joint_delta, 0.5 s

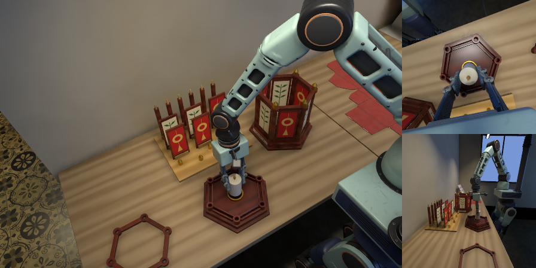R joints -42 43 1 108 8 34 38, 339 318 116, -13 0 -99, 5 100 0, 43. Torso joints 432. Base. Camera -133 605 984, 61 -25 -75, -48 -87 -10

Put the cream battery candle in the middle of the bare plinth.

R502502502501501494498494 B500500500
